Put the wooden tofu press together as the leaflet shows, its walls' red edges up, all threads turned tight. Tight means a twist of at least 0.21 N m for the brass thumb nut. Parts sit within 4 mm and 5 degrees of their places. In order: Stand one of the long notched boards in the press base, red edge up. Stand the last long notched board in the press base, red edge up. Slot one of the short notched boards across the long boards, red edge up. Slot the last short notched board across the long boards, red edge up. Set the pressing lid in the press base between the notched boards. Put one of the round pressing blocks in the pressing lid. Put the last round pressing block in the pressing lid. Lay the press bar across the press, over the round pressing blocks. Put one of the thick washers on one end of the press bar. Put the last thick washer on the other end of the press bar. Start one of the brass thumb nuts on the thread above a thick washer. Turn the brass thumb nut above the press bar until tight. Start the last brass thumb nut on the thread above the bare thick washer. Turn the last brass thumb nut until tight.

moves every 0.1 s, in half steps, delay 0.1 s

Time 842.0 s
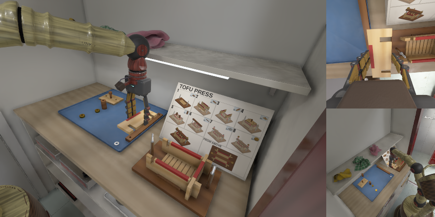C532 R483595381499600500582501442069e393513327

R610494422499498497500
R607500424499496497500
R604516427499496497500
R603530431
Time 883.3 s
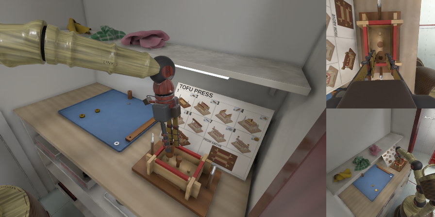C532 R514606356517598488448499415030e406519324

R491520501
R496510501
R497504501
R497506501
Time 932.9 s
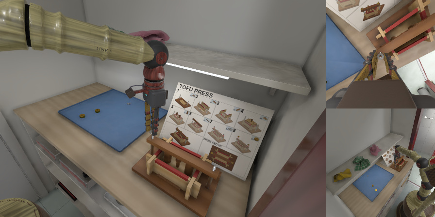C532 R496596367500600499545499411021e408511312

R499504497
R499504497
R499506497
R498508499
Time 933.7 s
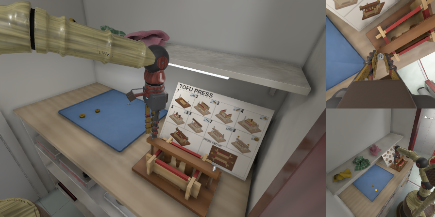C532 R497599367500600499545499411021e409511312

R496508499
R498514499
R498514499
R499512497
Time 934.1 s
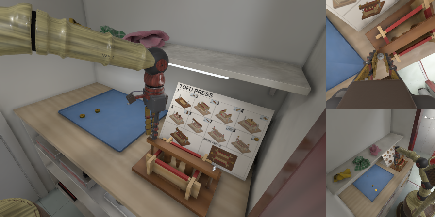C532 R497602367500600499545499411021e409511312

R499508497
R498504499
hold
hold
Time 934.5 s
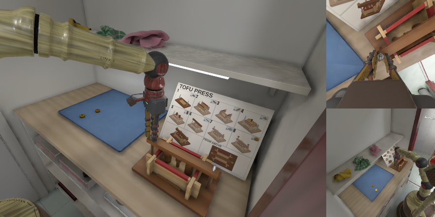C532 R497604367500600499545499411021e410512313

hold
R498496499500500500512
hold
hold
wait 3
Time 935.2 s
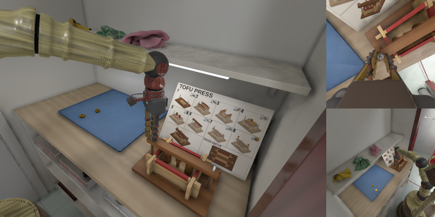C532 R497604367499600499545499411026e410512313

hold
R499498497
hold
R499496497
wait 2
R498492499501500498500
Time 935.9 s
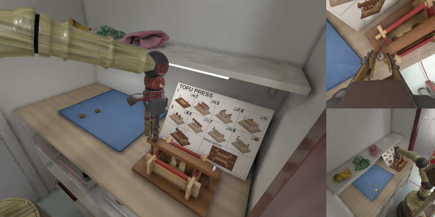C532 R497604367499600499545499411034e410512313

R498484499499500496500
R496474499497500491500
R494464498494500485500
R492458504493500483500
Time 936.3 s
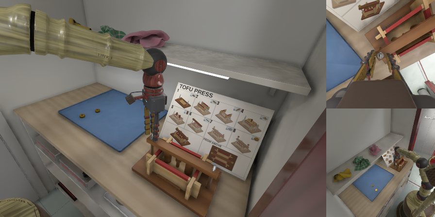C532 R497601367503600498545497411034e408511312

R490458511494500481500
R480470536491500476500
R464488570488500467500
R449506599484500459500
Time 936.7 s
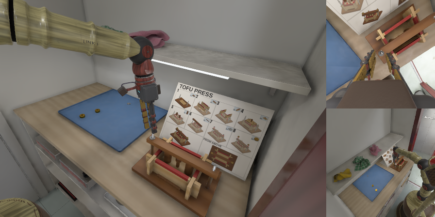C532 R494594372520598491543483412034e399508313

R442522612483500456500
R443532616483500455500
R446538615485498457500
R446540615488498465500
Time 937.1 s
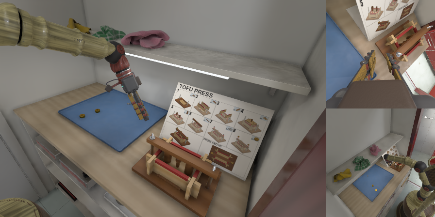C532 R484598393546586480536461415034e395511322

R446538615495500477500
R448538615499500489500
R450536614
R452536615
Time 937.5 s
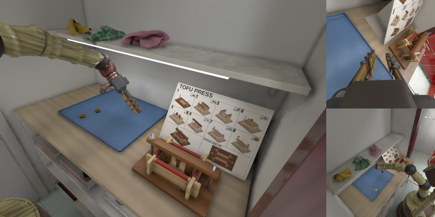C532 R472607419562575475527450418034e394520342

R451536617503500505500
R449536618505500510500
R451536619506498513500
R453534617509498518500
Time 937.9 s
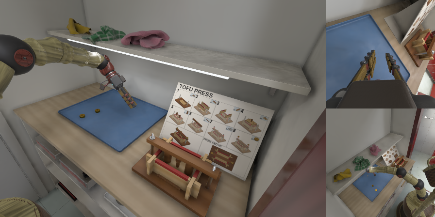C532 R462615444560576475528451417034e393533362

R454534615511498525500
R459530607516500535500
R468524591519500544500
R483514566523500552500
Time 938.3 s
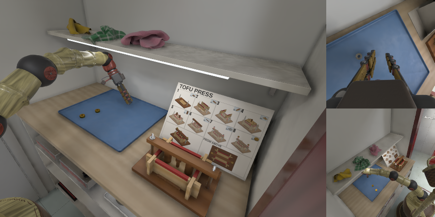C532 R451623469546587481535462414034e395551380

R493506542524498556500
R499500523521498551500
R503496511519498540500
R503496503512500527500
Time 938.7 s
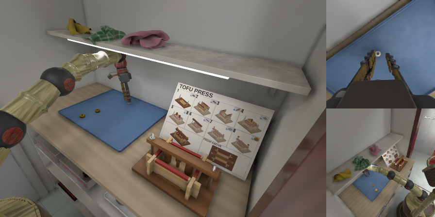C532 R448626480512599494544489411034e406561384

hold
hold
hold
hold
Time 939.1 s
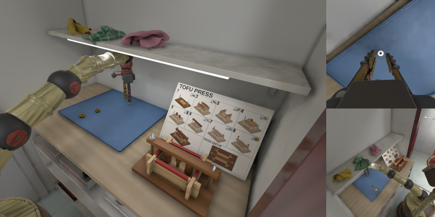C532 R449626481500600499545499411034e410562383

hold
hold
R500496494
R501496490
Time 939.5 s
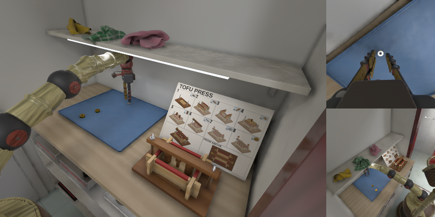C532 R449626481500600499545499411034e410562383

hold
hold
hold
hold
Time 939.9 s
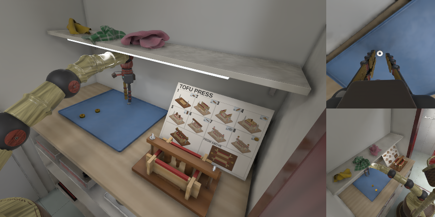C532 R449626481500600499545499411034e410561383

R497498497498500493500
R495498496496500486500
R492502498496498486500
R497508497496498492500
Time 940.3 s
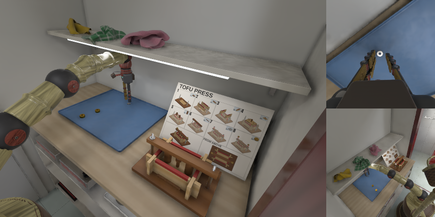C532 R449626481505600498545496411034e408561383

R499522496501500504500
R504530495506500515500
R504524493506500513500
R502514494504500508500
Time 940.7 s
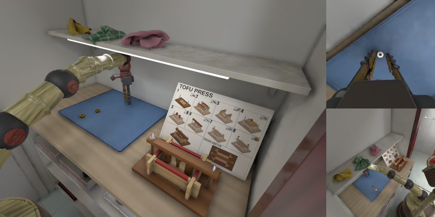C532 R449632481502600499545498411034e409562383

hold
hold
hold
hold
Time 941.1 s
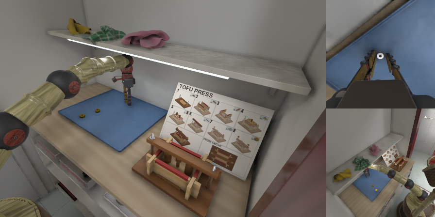C532 R449633481500600499545499411034e410562383

R499498496500500500490
R499498496500500500466
hold
hold
hold
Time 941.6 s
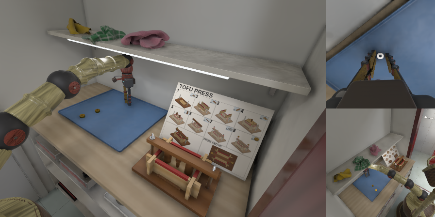C532 R449633481500600499545499411025e410562383

hold
hold
hold
hold
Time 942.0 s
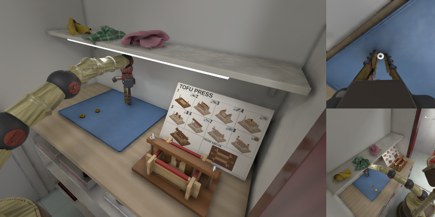C532 R449633481500600499545499411022e410562383

hold
hold
hold
R497494495503500490500
R496488494506500477500
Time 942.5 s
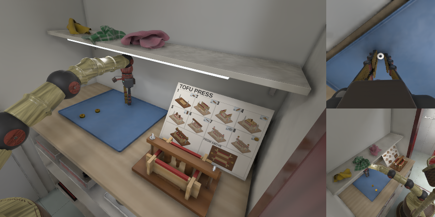C532 R449633481500600499545499411021e409560382

R492482491508500463500
R496476486511500453500
R514468463511500453500
R538462435511500461500
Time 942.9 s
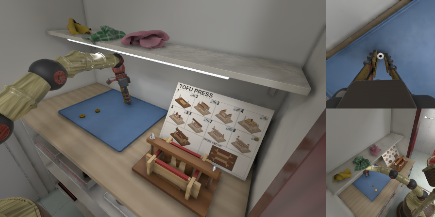C532 R448631479528596505544492411021e398545373

R559460410507500473500
R570462396504500480500
R575462392502500486500
R575462392501500490500
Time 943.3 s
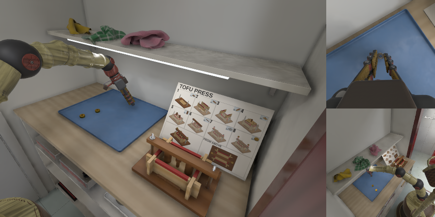C532 R459624463544589510543489410021e396533359

R575462392501500492500
R575464392500502494500
R575462392499502496500
R575462392499502496500
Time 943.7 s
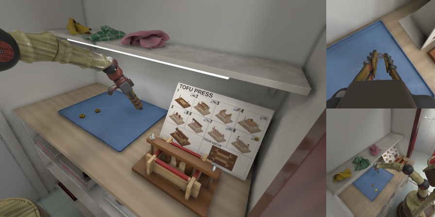C532 R474617441550586511542487410021e398522342

R575462392
R575462394498500499500
R575464394496500505500
R577466395496502511500
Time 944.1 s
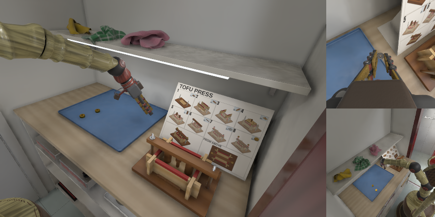C532 R490610418551585511542487410021e399516328

R577472393495502515500
R579476393494500517500
R579480393494500517500
R579480393494502519500
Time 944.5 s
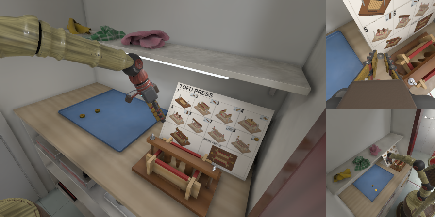C532 R508604393540591509544489411021e406513318

R579480393494502519500
R579482393494500519500
R579482393494500519500
R579482393494500519500
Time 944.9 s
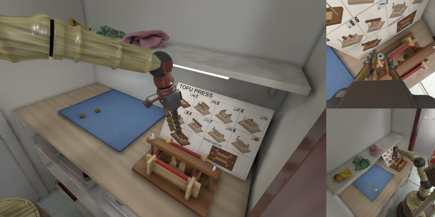C532 R525601371526596505545493411021e419516315

R577482393494502519500
R577484395494502519500
R577482395494500519500
R573486400494500519500
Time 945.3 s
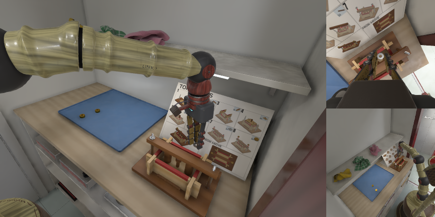C532 R540598351513599502545496411021e432521312

R558490420495500515500
R539494445497500510500
R517494474497500503500
R502494492
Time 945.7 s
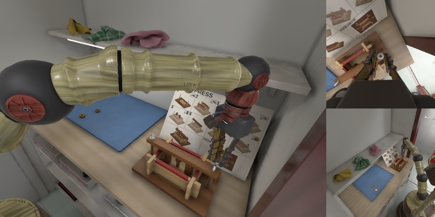C532 R553596334501600500546500411021e449532309

hold
hold
hold
hold
